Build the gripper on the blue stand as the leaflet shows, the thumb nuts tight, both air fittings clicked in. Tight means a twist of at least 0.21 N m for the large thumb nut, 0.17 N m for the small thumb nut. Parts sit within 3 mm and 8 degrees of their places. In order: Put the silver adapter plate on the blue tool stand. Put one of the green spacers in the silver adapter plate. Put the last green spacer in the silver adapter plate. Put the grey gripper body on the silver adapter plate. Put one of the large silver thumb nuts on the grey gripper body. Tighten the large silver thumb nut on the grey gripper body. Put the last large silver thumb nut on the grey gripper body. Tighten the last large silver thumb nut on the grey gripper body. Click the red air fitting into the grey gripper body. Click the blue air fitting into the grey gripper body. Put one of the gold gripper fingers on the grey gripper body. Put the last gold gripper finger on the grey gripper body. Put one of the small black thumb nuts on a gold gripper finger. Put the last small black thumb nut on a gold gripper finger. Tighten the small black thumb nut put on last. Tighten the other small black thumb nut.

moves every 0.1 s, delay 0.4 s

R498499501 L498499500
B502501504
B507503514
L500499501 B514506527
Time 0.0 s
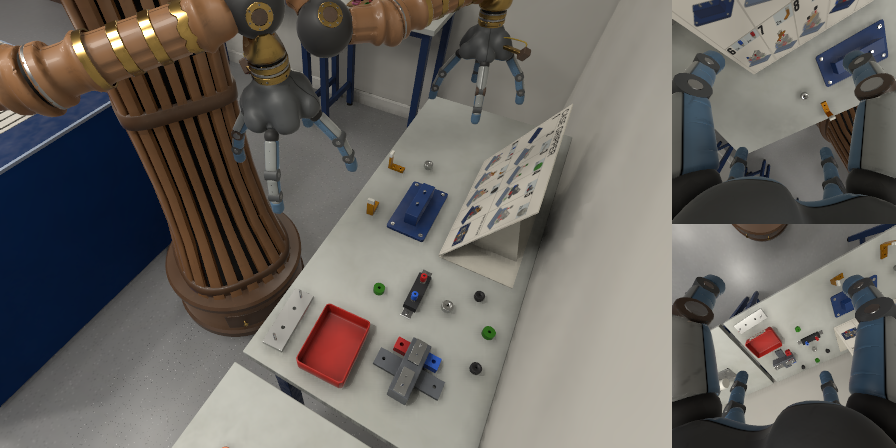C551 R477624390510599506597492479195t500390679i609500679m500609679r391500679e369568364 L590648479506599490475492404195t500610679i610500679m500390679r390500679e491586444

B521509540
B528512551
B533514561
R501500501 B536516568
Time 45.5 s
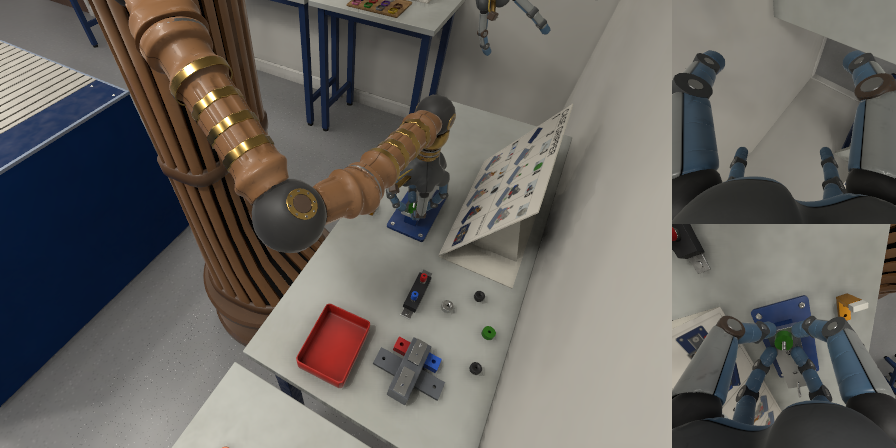C551 R549692421500600500501500600039t500470679i529500678m500529678r471500678e478610344 L626623538568570521438570465195t500610679i610500679m500390679r390500679e537581619

R492470480500508500500
R488486463501514499500e471496478
R486505450502518498500e456504476
R494514443502522497500
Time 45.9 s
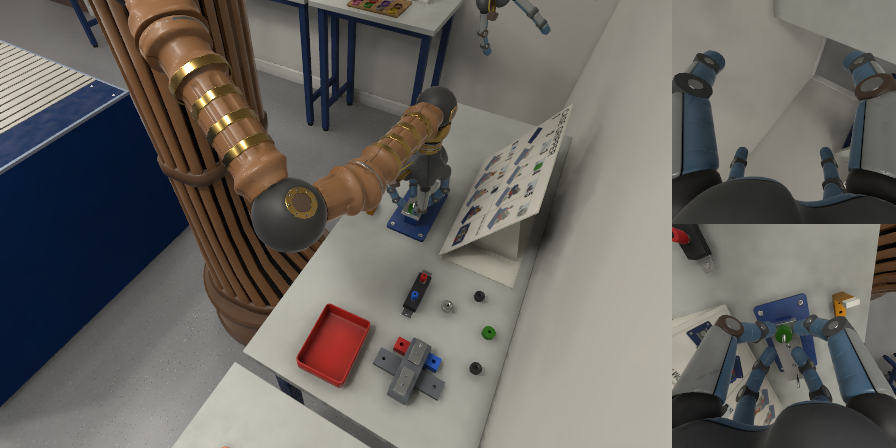C551 R548684420500600500503500600040t500470679i531500680m500530679r470500679e477608342 L626623538568570521438570465195t500610679i610500679m500390679r390500679e537581619

R505515443502524497500
R518513446501526497500
R526511449500527497500
R532511452500528497500e499506504
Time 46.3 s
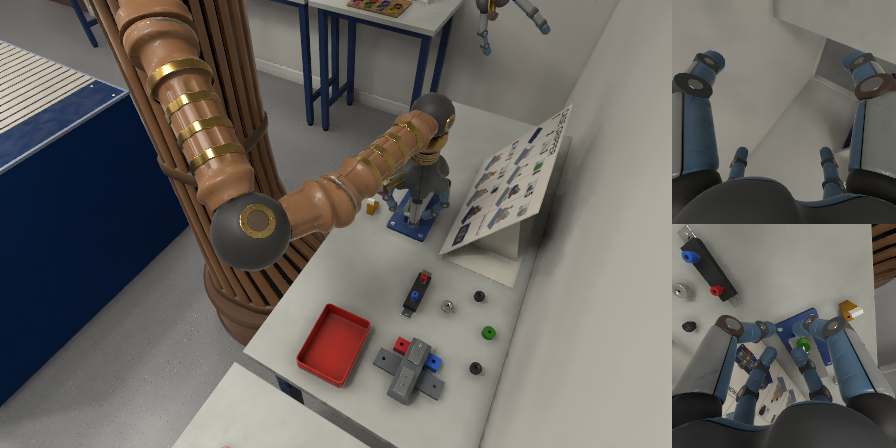C551 R544683400504600502529497596040t500470679i530500679m500530679r470500679e460609333 L625623538568570521438570465195t500610679i610500679m500390679r390500679e537581619

R535510453500528496500e506505506
R535509453499527495500e510506508
R535509454498526495500e514504509
R534508456498524496500e519501509
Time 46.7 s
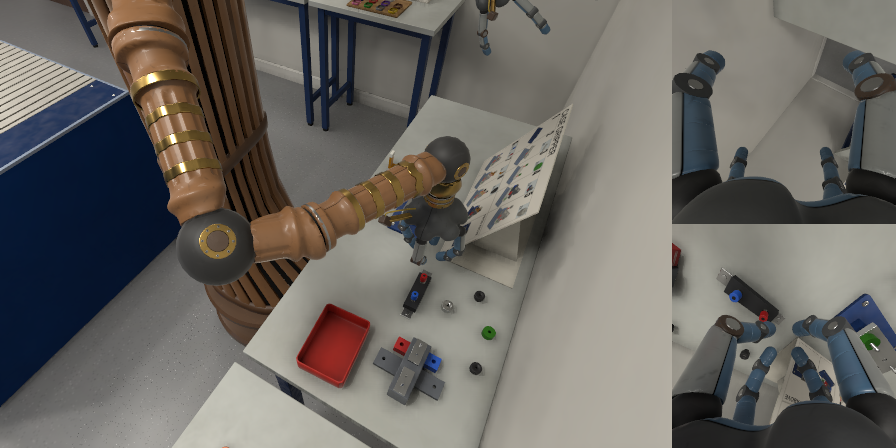C551 R555689378508600501564494576040t500470679i530500679m500530679r470500679e454613333 L626623538568570521438570465195t500610679i610500679m500390679r390500679e537581619

R533508460499521496500e522499509
R529507465498516497500
R524505470498512497500
R518503478498509497500
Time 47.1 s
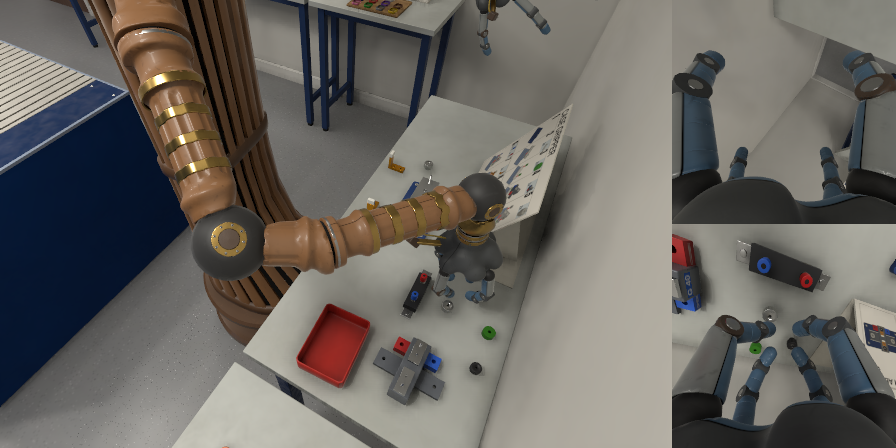C551 R570693357513599496588490546041t500470679i530500679m500530679r470500679e459614336 L626623538568570521438570465195t500610679i610500679m500390679r390500679e537581619

R513502484499506498500
R506500492
hold
R499499501499500499500
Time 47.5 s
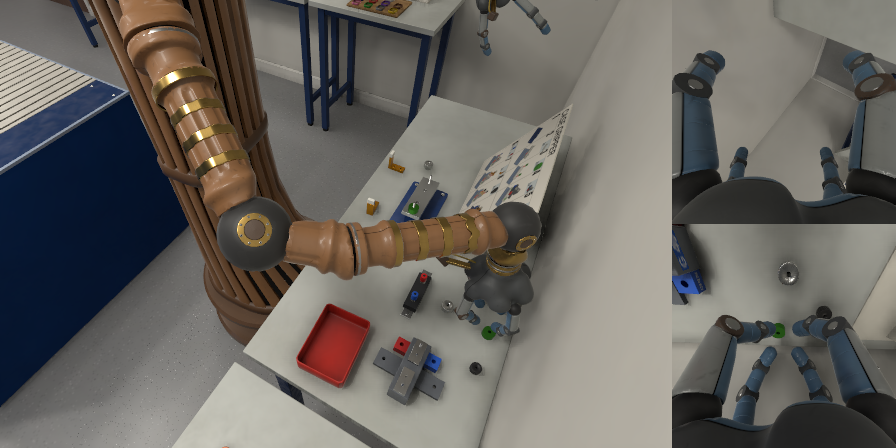C551 R581696343514599492595488527041t500470679i530500679m500530679r470500679e467613339 L626623538568570521438570465195t500610679i610500679m500390679r390500679e537581619

hold
hold
R499508498
R498517498
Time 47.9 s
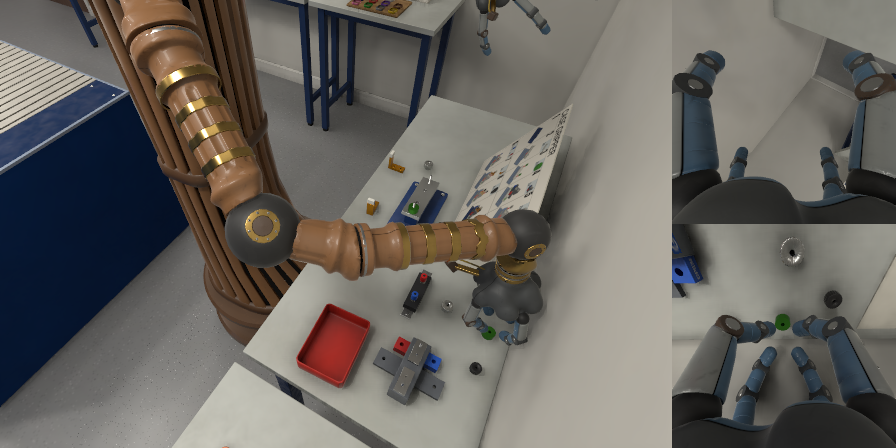C551 R583696341515599492596488525041t500470679i530500679m500530679r470500679e469613340 L626623538568570521438570465195t500610679i610500679m500390679r390500679e537581619

R498521498
R498519498
R498515499e504502505
R498510500
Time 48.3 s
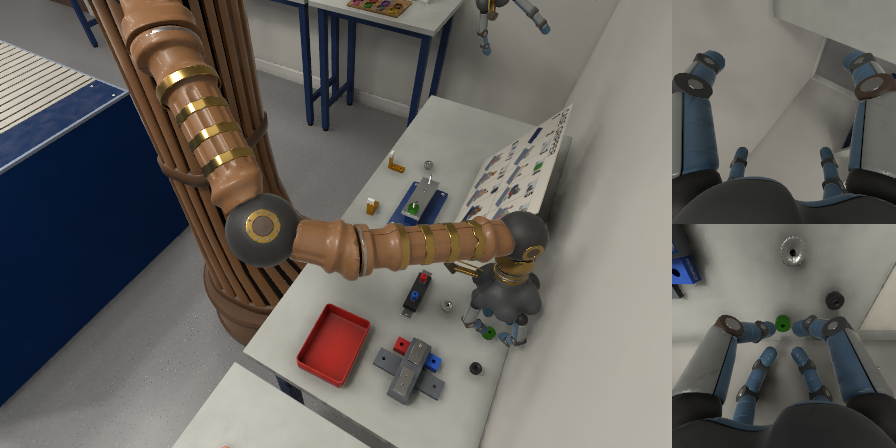C551 R583700341515599491596488525041t500470679i530500679m500530679r470500679e469614341 L626623538568570521438570465195t500610679i610500679m500390679r390500679e537581619

R499505500
hold
hold
Rt500499501
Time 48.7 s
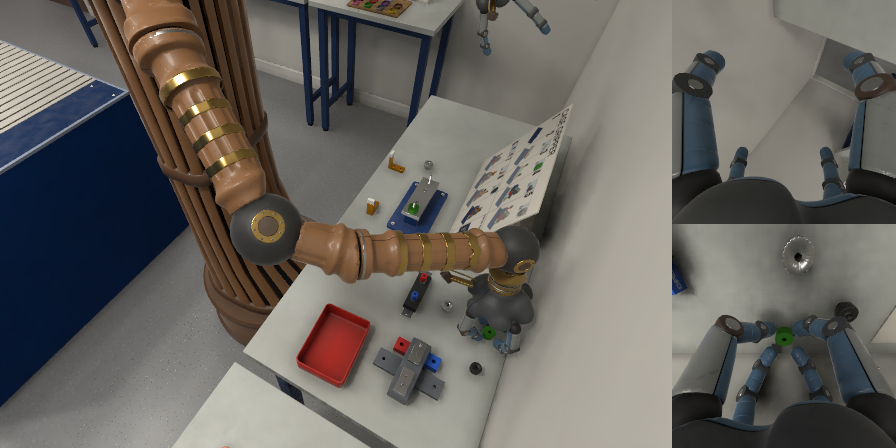C551 R583707340515599491596488525040t500471678i530500679m500530679r470500679e469616343 L626623538568570521438570465195t500610679i610500679m500390679r390500679e537581619

Rt500501501i498500500m500497500r503500500
Rt500507501i492500500m500492500r509500500
Rt500506501i495500500m500494500r505500500
Rt500503499i494500498m500493497r507500497
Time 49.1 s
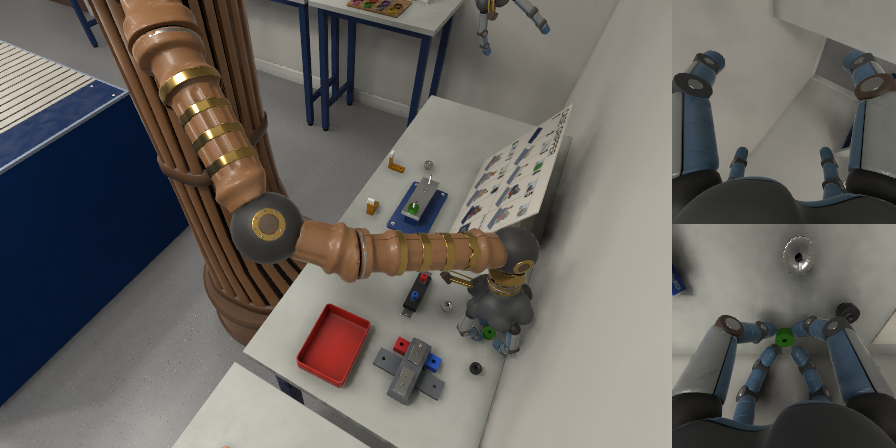C551 R582707340515599491596488525040t500471678i530500679m500530679r470500679e470616343 L626623538568570521438570465195t500610679i610500679m500390679r390500679e537581619

Rt500507497i488500495m500487494r513500494
Rt500509496i485500493m500485493r516500493
Rr513500494
hold
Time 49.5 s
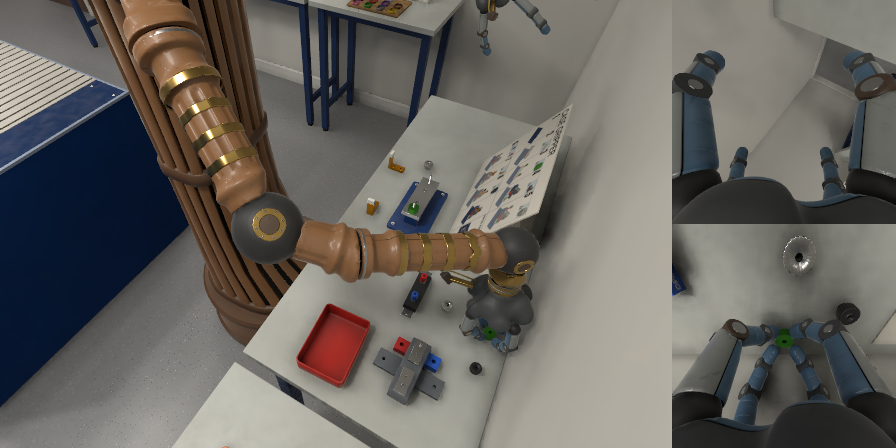C551 R582707340514599491596488525026t500478678i524500678m500524678r477500679e470616343 L626623538568570521438570465195t500610679i610500679m500390679r390500679e537581619

Rt500507496
hold
R498499500
R498488500
R496476503
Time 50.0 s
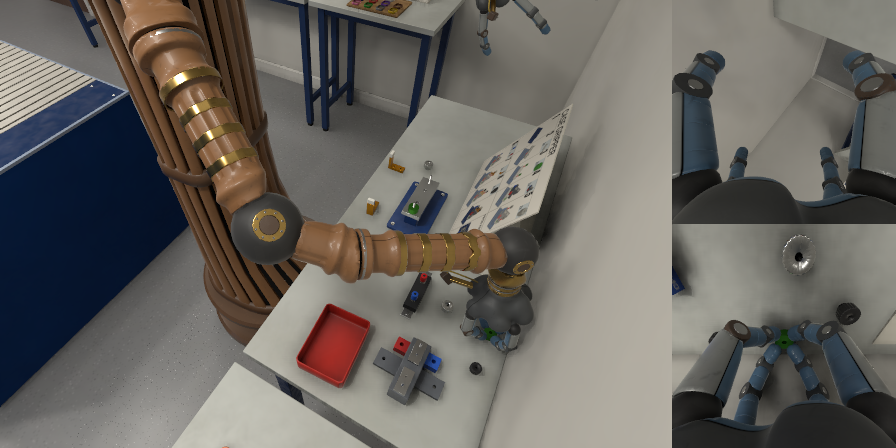C551 R583707340515598491596488525021t500480677i521500677m500520677r480500678e470616343 L626623538568570521438570465195t500610679i610500679m500390679r390500679e537581619

R488469516t500504498i492499496m500494497r507500496
R477468530m500493496r508500496e484499490
R470471541t500505497i491499495m500492495r509500495e481502491
R467474545e483505495
R466477548m500492496e485507498
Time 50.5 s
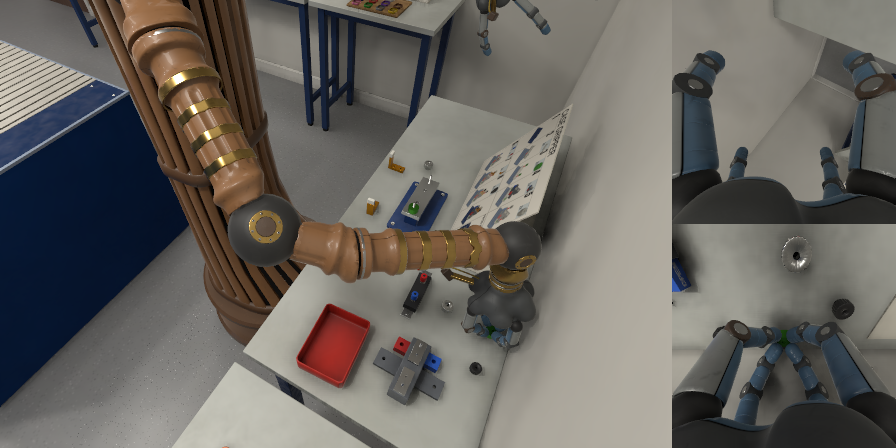C551 R582701342515598491596488525016t500481676i518501676m500517676r483500676e466615340 L626623538568570521438570465195t500610679i610500679m500390679r390500679e537581619

R466477548e489507500
R465478549i491500496e492507502
R465478549501501501500e495507504
R465478548501505501500
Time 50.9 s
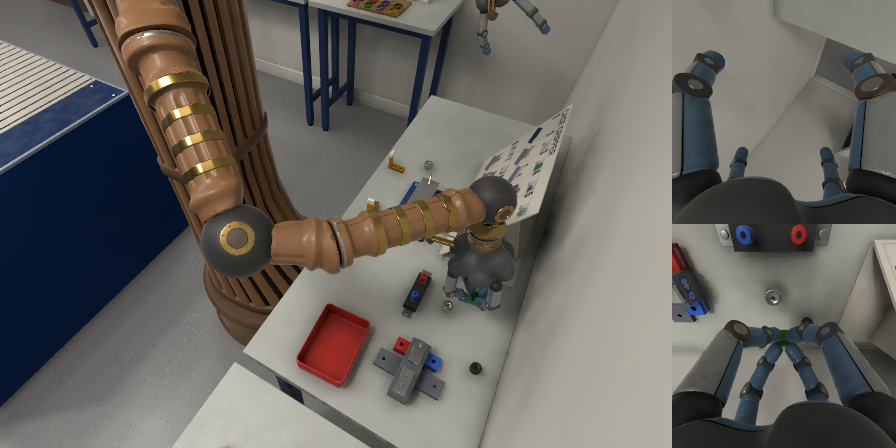C551 R569688360516598491596487525016t500481676i518500676m500516676r483500676e457617337 L625623538568570521438570465195t500610679i610500679m500390679r390500679e537581619

R465477548500510501500
R466477549500514501500e515501506
R468478550501516502500e528479495
R472481553501517502500e542465493
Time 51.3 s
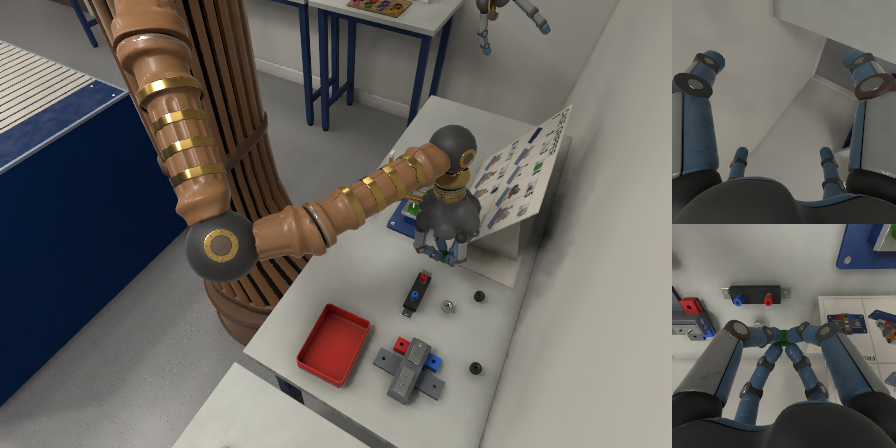C551 R555678381516598491596486524015t500481676i518500676m500516676r483500676e452621338 L626623538568570521438570465195t500610679i610500679m500390679r390500679e537581619

R479485556501518501500e555460502
R494493557500518501500e559475519
R510501556501518501500e556496537
R525511551501518501500e556491540
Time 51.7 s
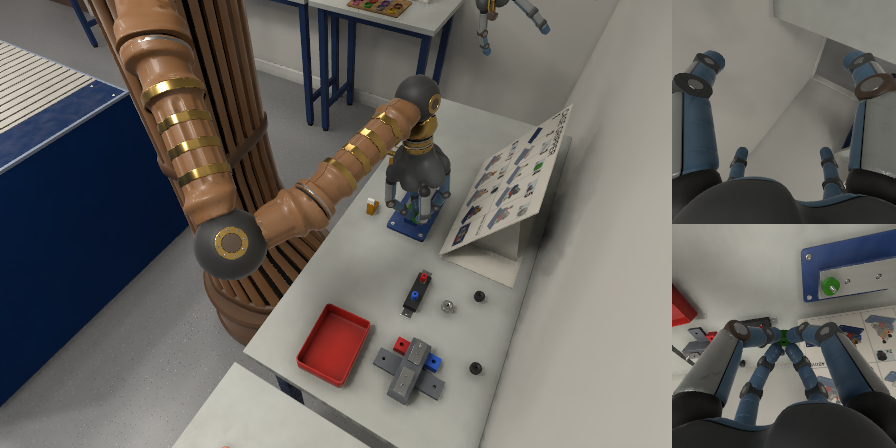C551 R541669403514598488599486503015t500481676i518501676m500516676r483500676e462615338 L626623538568570521438570465195t500610679i610500679m500390679r390500679e537581619

R536517544501517501500t500505498i491500495m500492495r510500495e556479538
R540518538501515500500e545487539
R538518533501513499500e531502540
R530518526501510498500e520507534
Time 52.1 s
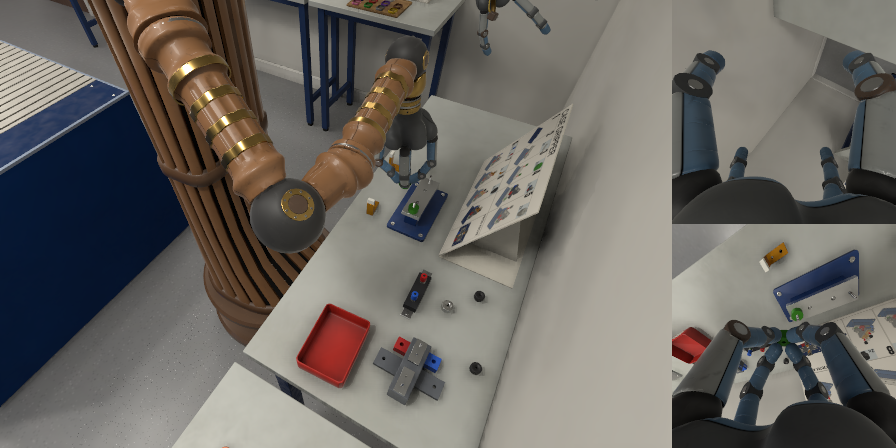C551 R542668427509598485596487475015t500481676i518501676m500516676r483500676e487608350 L626623538568570521438570465195t500610679i610500679m500390679r390500679e537581619

R522518519501507498500
R512517510501504499500
R504514502r510500494
R499509499501500498500t500503498i493500496m500494496r508500495
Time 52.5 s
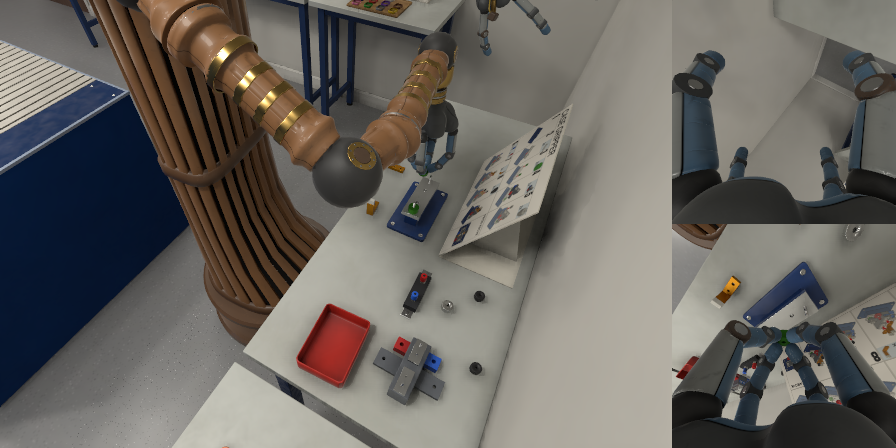C551 R559676443504598482588488455016t500481677i518501676m500516676r483500677e503606367 L626623538568570521438570465195t500610679i610500679m500390679r390500679e537581619

R498503499i495500497m500495497r506500496
hold
Ri494499497r507500496
Rt500504498i492499496m500492496r509500495
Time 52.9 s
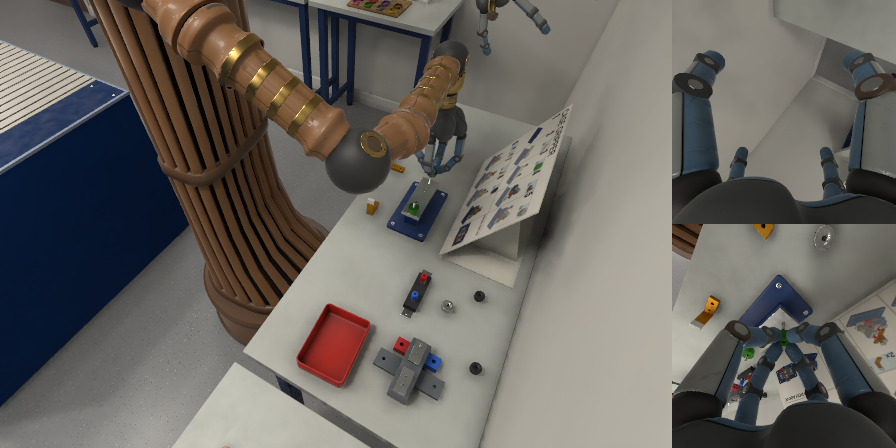C551 R564683446503598483586488450016t500481677i518501676m500517676r483500677e504609371 L626623538568570521438570465195t500610679i610500679m500390679r390500679e537581619

R498499500497500499500t500505498i491499496r510500495
R498498502493500499500
R498498503489500498500m500492495r510500494
R498498504486500497500t500503498i493500496m500494496r508500495e519489524
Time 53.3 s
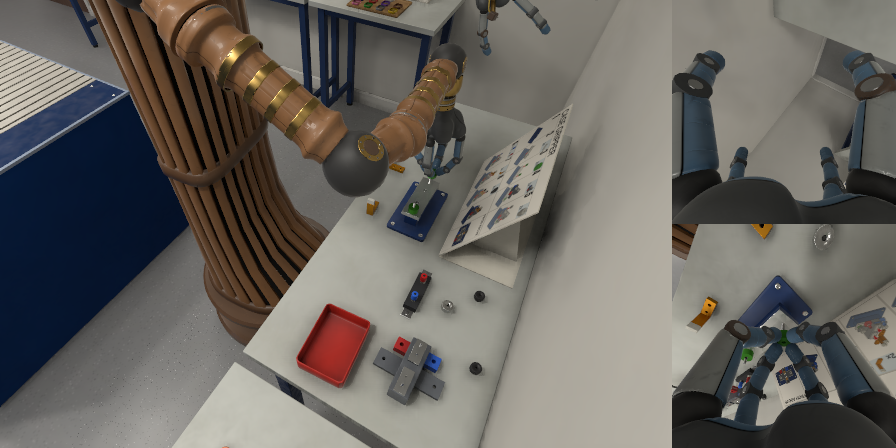C551 R564683446504598483586488450016t500481676i518501676m500517676r483500676e504609371 L626623538568570521438570465195t500610679i610500679m500390679r390500679e537581619

R498499504486500497500i495500497m500495497r506500496e522482525
R498499504488500497500e522478524
R498499501492500498500t500502499i495500498m500496498e515484516
Rr506500497
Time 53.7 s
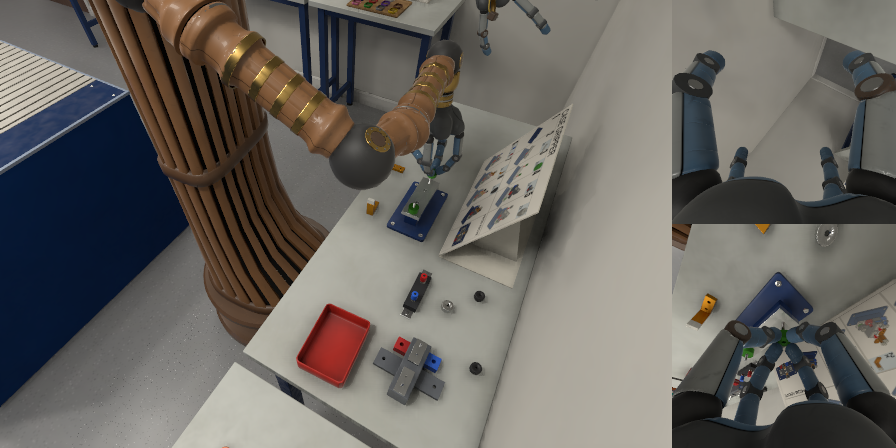C551 R563683447506596472585480452016t500481677i518500676m500517676r484500676e509606378 L626623538568570521438570465195t500610679i610500679m500390679r390500679e537581619

R498499499
Ri494500497
Ri495500497
hold
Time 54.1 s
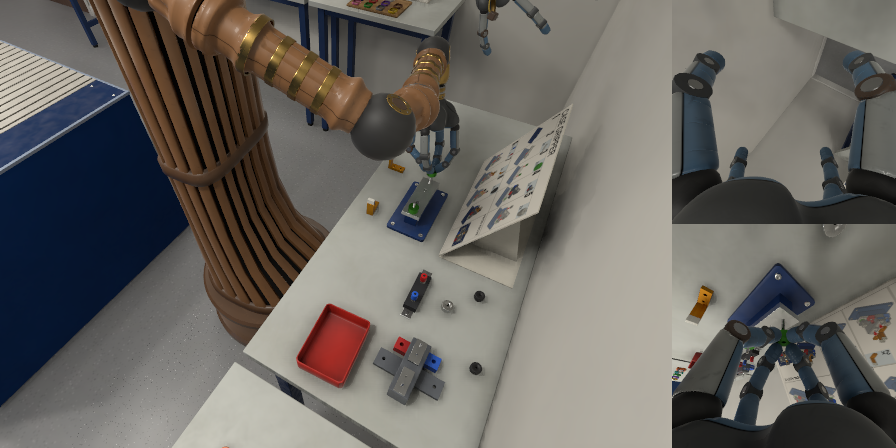C551 R563683448510590457585470456016t500481677i518500676m500517676r483500676e515600384 L626623538568570521438570465195t500610679i610500679m500390679r390500679e537581619

hold
R498500500
R498500500
hold
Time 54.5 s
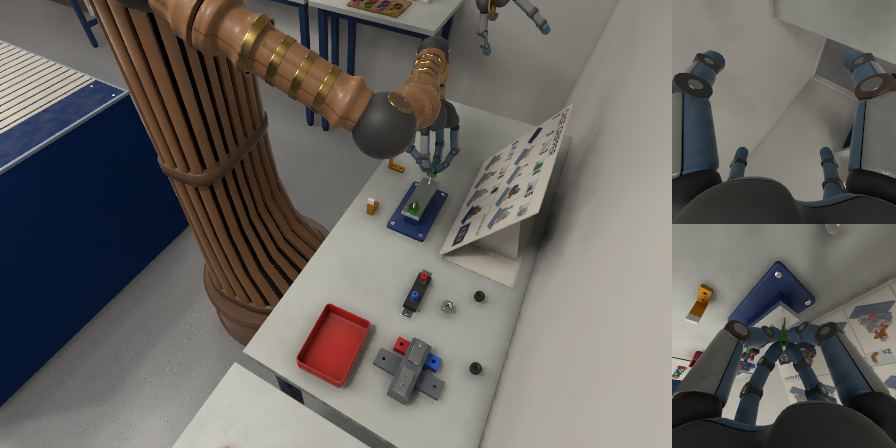C551 R563682448509590457585470456016t500481677i518500676m500517676r483500676e515600384 L626623538568570521438570465195t500610679i610500679m500390679r390500679e537581619

hold
R499500499e503495502
R499500498e504491501
R499501498e505490502
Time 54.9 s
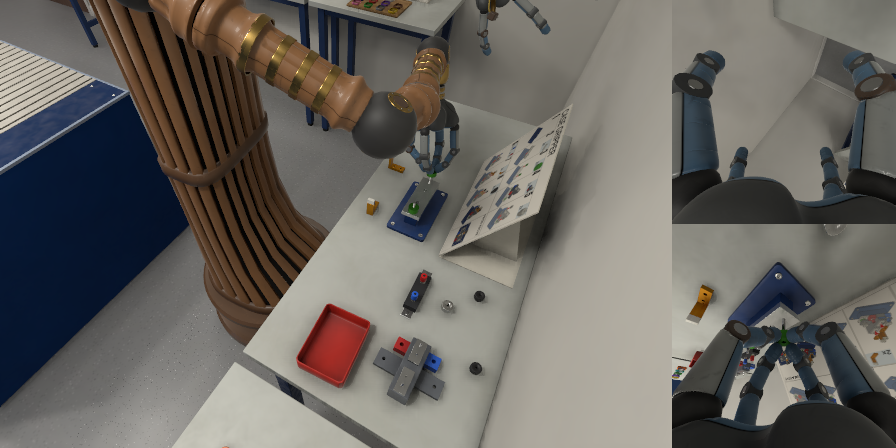C551 R563683448509590457585470456016t500481677i518500676m500517676r483500676e515600384 L626623538568570521438570465195t500610679i610500679m500390679r390500679e537581619

R499502499e505492503
R499504499e503497503
R499503499
hold
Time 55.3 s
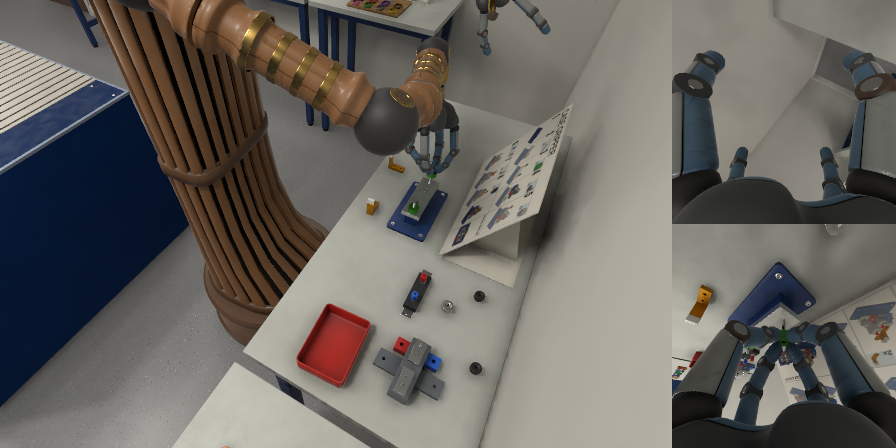C551 R563683448509590457585470456016t500481677i518500676m500517676r483500676e516597384 L626623538568570521438570465195t500610679i610500679m500390679r390500679e537581619

R499500500
hold
hold
hold
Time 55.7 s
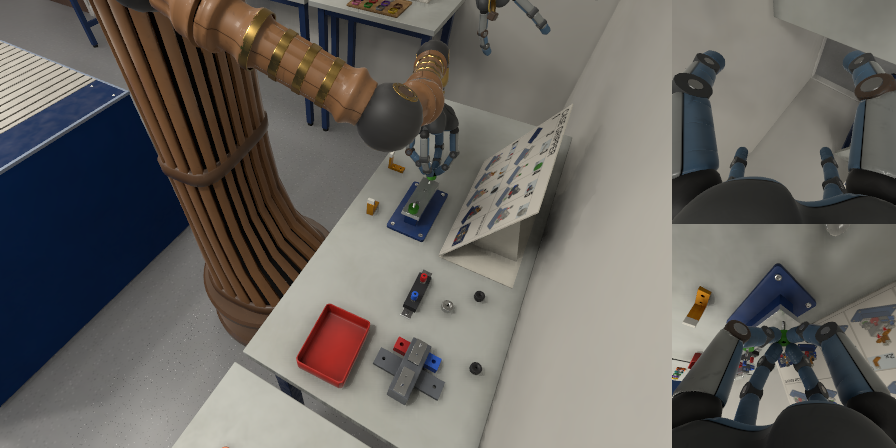C551 R563685447509590457585470456016t500481677i518500676m500517676r483500676e517596384 L626623538568570521438570465195t500610679i610500679m500390679r390500679e537581619

hold
R498499499
hold
R499499499
hold
Rm500497498
hold
R499503499
R499510499
R498514500i496500498
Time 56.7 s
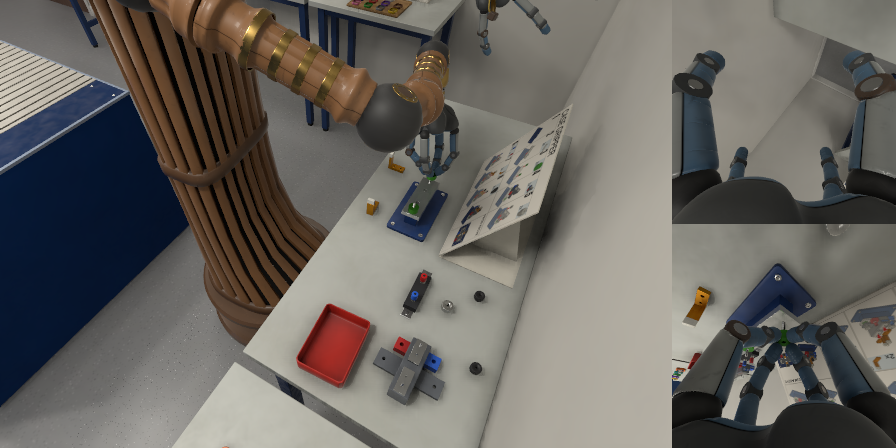C551 R563685447509590457585470456016t500481677i518500676m500517676r483500676e517597384 L626623538568570521438570465195t500610679i610500679m500390679r390500679e537581619

R498513500
R498508500
R499503499
hold
hold
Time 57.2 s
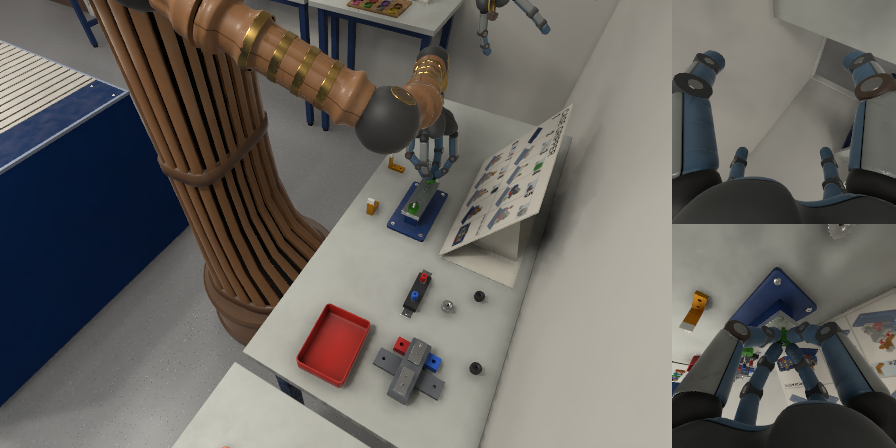C551 R563690447509590457585470456016t500481677i518500676m500517676r483500676e516599385 L626623538568570521438570465195t500610679i610500679m500390679r390500679e537581619

hold
Rt500501499i498500499m500498499r503500498
Rt500499500i499500500m500499500r501500500
Ri501500500m500501500r499500500
Rt500498500i502500500m500502500r498500500
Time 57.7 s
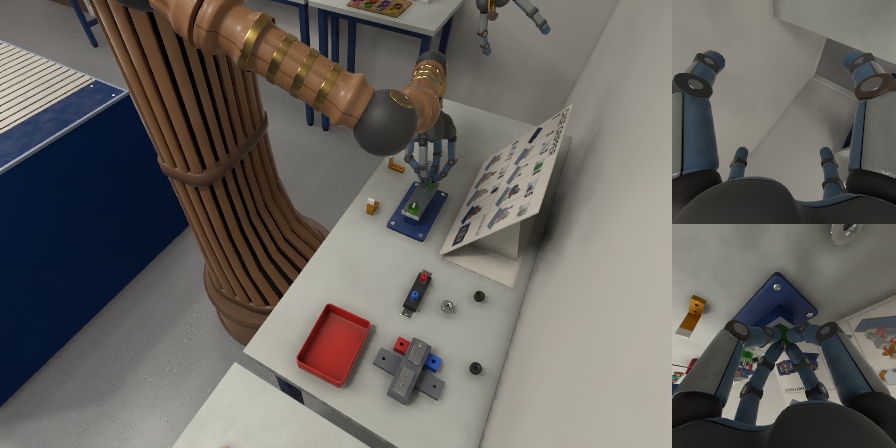C551 R563691447509590457585470456016t500481677i518501676m500517676r483500676e516600385 L626623538568570521438570465195t500610679i610500679m500390679r390500679e537581619

Rt500497500i503500500m500503500r497500500
Rt500496500i503500500m500504500r496500500
Rt500495501i503500500m500504500r496500500
Rt500495501
hold
